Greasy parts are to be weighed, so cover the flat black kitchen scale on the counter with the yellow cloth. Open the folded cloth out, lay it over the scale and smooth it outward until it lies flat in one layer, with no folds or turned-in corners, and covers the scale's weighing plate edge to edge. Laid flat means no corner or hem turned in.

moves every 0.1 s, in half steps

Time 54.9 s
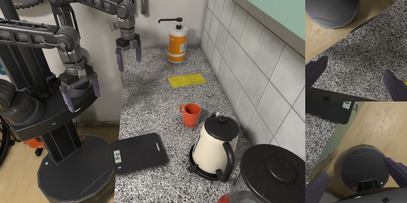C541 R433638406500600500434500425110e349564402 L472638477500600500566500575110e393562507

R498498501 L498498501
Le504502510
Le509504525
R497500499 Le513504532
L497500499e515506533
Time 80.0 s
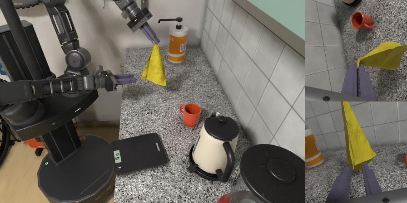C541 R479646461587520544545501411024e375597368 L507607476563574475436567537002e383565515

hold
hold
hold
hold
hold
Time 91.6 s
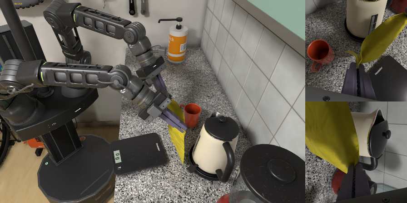C541 R528630365576561478565425516002e392594390 L514632408543587475436510424002e408569461

R496500500 L498502501
R496516500500500504500 L503514501e502508485
R493534500504498510500 L503528498500498500500e498514473
R481544495508498514500 L490538495e489512479
R464544491510498517500 L471540492
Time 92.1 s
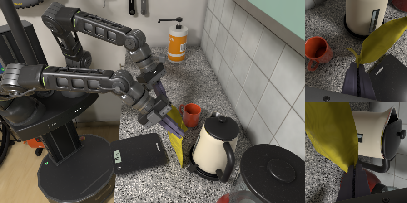C541 R525639364571568481570430514002e393597389 L514640407543587476436510424002e407571457

R449542489514494519500 L455538488
R442544486518494522500 L445540487
R441546485518496522500 L444542485
R442544486515496521500 L447542486e456512482
R442544486510496517500 L445542487e457516480
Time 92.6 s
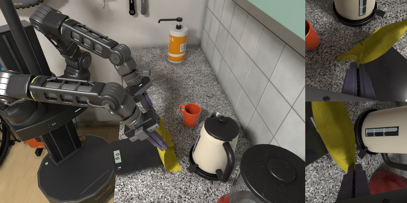C541 R510651360557582495582443508002e389598381 L499652403544587476437511423002e396572455

R442546486507498515500 L448544488
R444548485506498513500 L448546488
R444548485506498513500 L448544488e464516487
R444546485506500513500 L447546486e458522481
R445546487506500513500 L448546488e463520485
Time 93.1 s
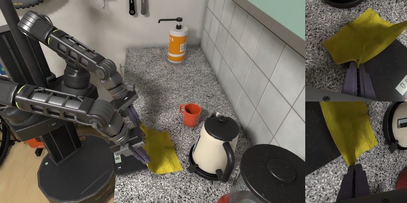C541 R495665355547588500588453506002e381597374 L485665398544587476437511423002e385577451

R448544488506498513500 L450542488
R449542489505498511500 L452538490
R454536491502500511500 L456534489e469518491
R459530490501500509500 L459532490e466524486
R459528490501500509500 L461530491e468522489
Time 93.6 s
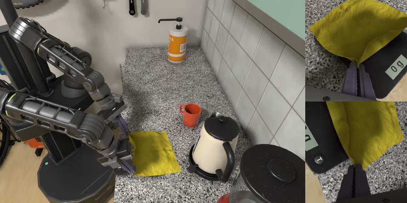C541 R482676352538592503592462505002e376596369 L473676395544587476437511423002e375582449

R460528492502498508500 L461528491
R464524491502498508500 L465524493
R472518493501500506500 L471518494
R483510499 L482510497
R494502501
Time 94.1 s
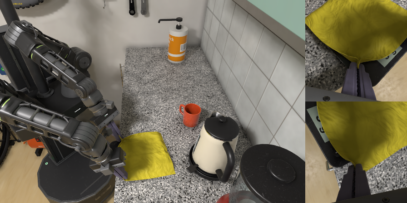C541 R475681350534594505594466505002e373596367 L465681393543587476437511423002e370585448

hold
hold
hold
hold
R502496503 L502500503
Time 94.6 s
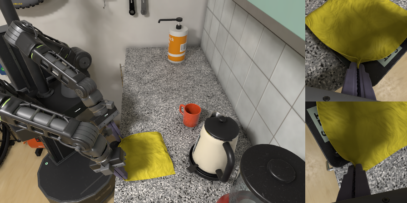C541 R475681350533594505594466505002e373596367 L466681393543587476436511424002e370585448

hold
hold
hold
R493498511 L491498512
R486498520 L486498523
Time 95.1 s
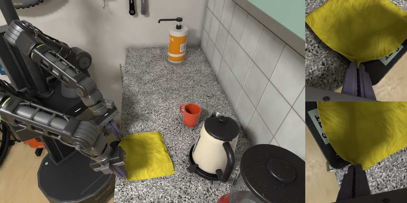C541 R474681351534594505594466506002e372595367 L465681394543587476436510424002e370585449

R484496524 L485496526
R486496520 L488496522
R493498511 L491498512
hold
R499498503
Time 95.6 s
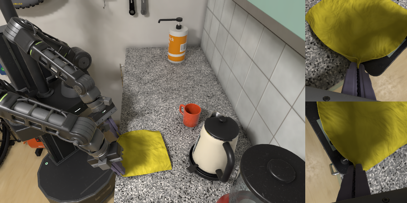C541 R472681354533594505594466505002e370593368 L463681398543587476436510424002e367583452

hold
L499498503
R498498501498500501522 L499498503500500500522
hold
hold
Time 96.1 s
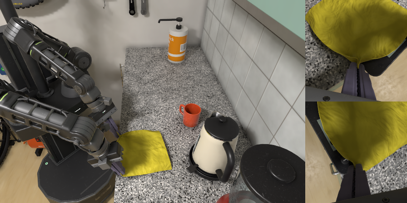C541 R472681354533594504594467506006e370592368 L463681398543587476436511424002e367583452

R499498503
hold
hold
hold
hold
R500496500 L499496503
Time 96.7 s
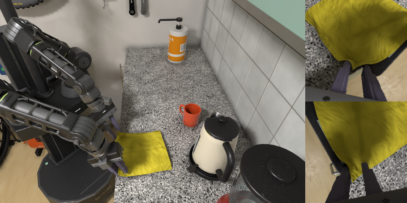C541 R472681354533594504594467506024e370592368 L463681398543587476436511424024e367583452

R501480494 L496480505
R499462491 L494464506500502500500
R484454493497506499500 L506462499502508503500
R467456497494512499500 L523468484504518507500
R452456502493516497500 L539472471506526510500
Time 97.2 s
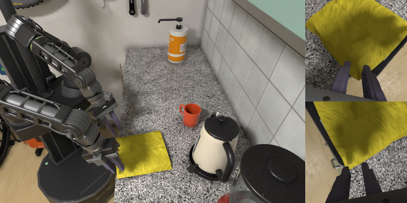C541 R469672352534594501594466502024e366587370 L464673396539588475431510428024e370580454

R442454505493520497500 L551474464510530513495
R441454503492520498500 L557482463510532513500
R446456500492520498500 L559492462508532514495
R450458498493520500500 L559504459508532514500
R454462498493518500500 L558512460506532513500
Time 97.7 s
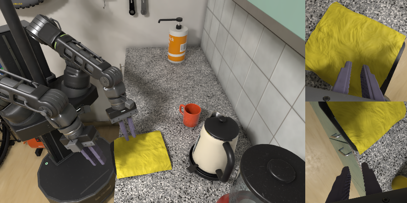C541 R453659352536593487592463487024e350574380 L480670385520595475412506453019e398579445

R460466499494516499500 L550518467505528511494
R466470498494514499500 L543522474504522510500
R471472499494512499500 L530528479501516506500
R477476500496510500500 L521528485502512503500e530540472
R487486501 L512516493e510532475
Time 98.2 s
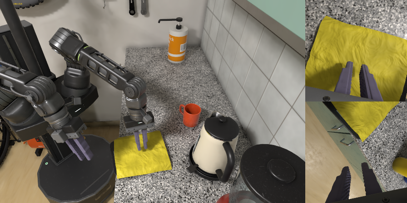C541 R444652351535591478589460477024e341569387 L491677378507597477404500472013e416589437

hold
R498500501500500500500
hold
R499498503
hold
hold
